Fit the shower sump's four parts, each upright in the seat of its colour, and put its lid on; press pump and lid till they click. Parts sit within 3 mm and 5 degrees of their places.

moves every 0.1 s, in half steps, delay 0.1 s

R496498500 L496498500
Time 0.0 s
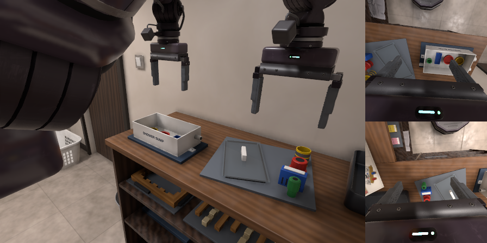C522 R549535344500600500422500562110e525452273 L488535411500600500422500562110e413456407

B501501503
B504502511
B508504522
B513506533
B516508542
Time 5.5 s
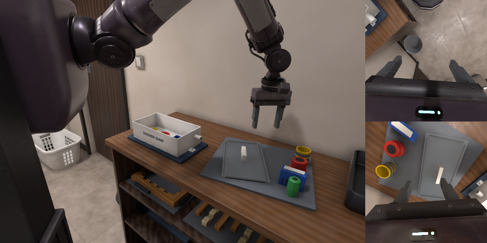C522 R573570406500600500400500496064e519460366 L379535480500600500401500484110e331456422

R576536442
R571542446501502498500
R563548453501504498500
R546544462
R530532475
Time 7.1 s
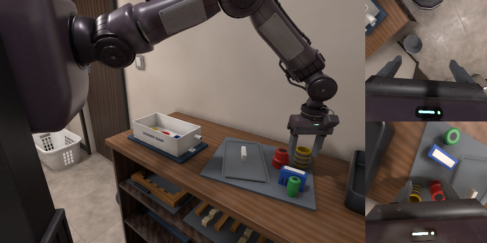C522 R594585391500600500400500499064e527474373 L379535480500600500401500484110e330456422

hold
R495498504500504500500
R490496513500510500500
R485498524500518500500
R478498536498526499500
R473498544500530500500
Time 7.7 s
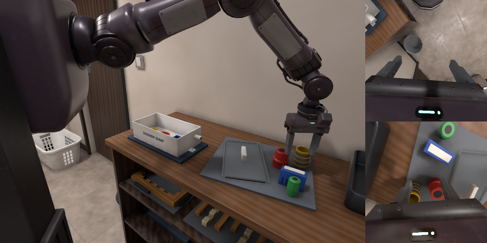C522 R591585396500600500400500510064e527474373 L379535480500600500401500484110e330456422

R473498544500532500500
R478498536500528500500
R484498525500518500500
R490498513500510500500
hold
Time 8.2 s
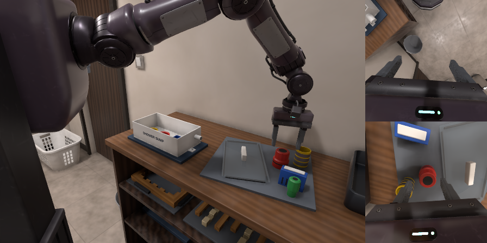C522 R586585406500600500406500533064e528475373 L379535480500600500401500484110e330456422

hold
hold
R498500499500506500500
R498504499500516500500
R497508496501522498500
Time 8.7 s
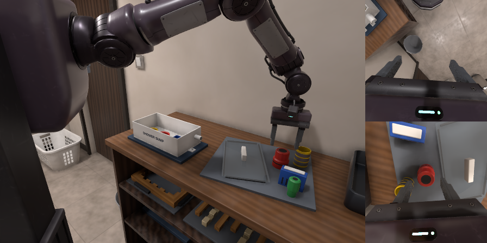C522 R586585406500600500407500537064e528475373 L379535480500600500401500484110e330456422

R497512496501524498500
R497524496500516500500
R499538497502504501460
R499542497500500500460
R498536499500500500460
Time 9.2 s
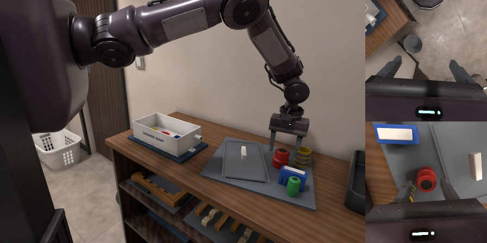C522 R586594406500600500413500550064e530480374 L379535480500600500401500484110e330456422

R497520496
R497504496
R497498498501500498460
R497502498500500500490
R498500499500500500490
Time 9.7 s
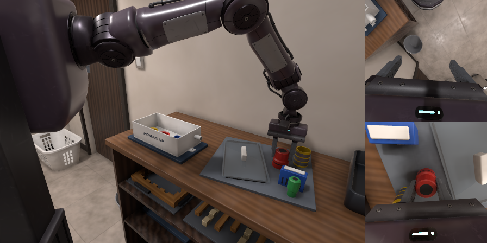C522 R585596406500600500413500550043e530482374 L378535480500600500401500484110e330456422

R498500499500500500490
hold
hold
R498476499
R498448499
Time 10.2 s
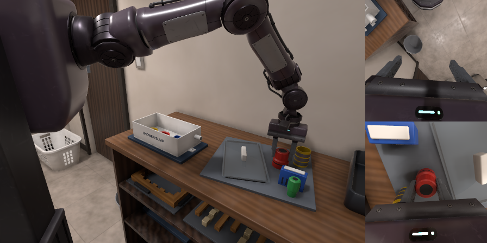C522 R585595406500600500413500550043e530481374 L379535480500600500401500484110e331456422

R497418496500496500500
R488400500502492501500
R464404512502488501500
R437424527500484500500
R418456537500486500500
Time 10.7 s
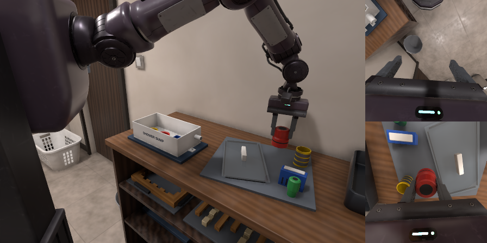C522 R578572409500600500409500542043e524467367 L378535480500600500401500484110e330456422

R406482542500486500500
R402496544500486500500
R400498545499488502500
R400496545501488503500
R401496543502488501500
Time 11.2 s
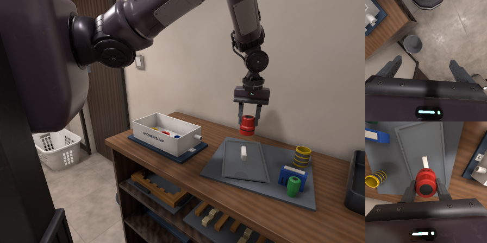C522 R554570421500600500405500531043e521464363 L379535480500600500401500484110e331456422

R401498543500488500500
R400498545500486500500
R400498545502486501500
R401498543501488503500
R401496543500488500500
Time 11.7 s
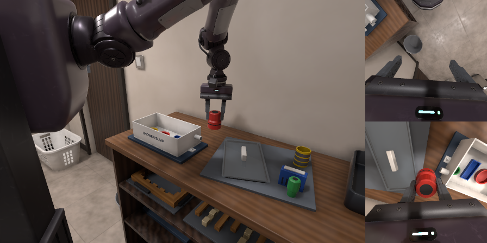C522 R524570435500600500402500518043e524467367 L379535480500600500401500484110e331456422

R401496543500488500500
R401498543500488500500
R401498546500486500500e520540580
R401498546500486500500e512536589
R403498542501488503500e512572589
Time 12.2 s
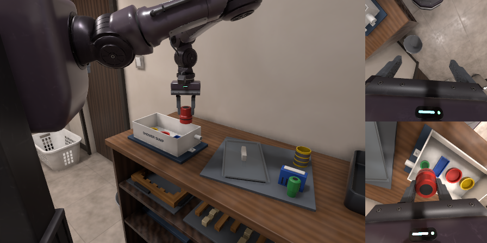C522 R496570448501600500400501505043e529477386 L379535480500600500401500484110e331456422

R429496529502492501500e511580566
R462496515502496501500e503548540
R475496509e497518530 L498498495
R475496509502498501500e492500530
R475496509500496500500e487474532
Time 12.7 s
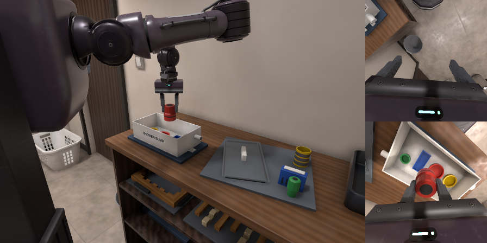C522 R484570454500600500400500501043e530488399 L379535480500600500401500484110e330456422

R471500511500496500500e482452533
R464512515e471438544
R465528513e468450549
R478544506
R490554501502500501500
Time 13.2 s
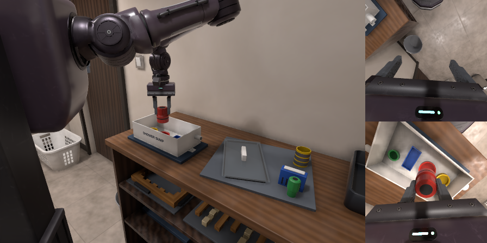C522 R476577457500600499400500499043e523477409 L378535480500600500401500484110e331456422

R498552499
R500540496
R500520496
hold
hold
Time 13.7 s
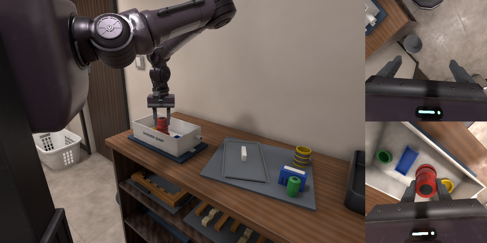C522 R476587457500600500400500499043e522478413 L379535480500600500401500484110e330456422

hold
R499496497
hold
hold
R499494497
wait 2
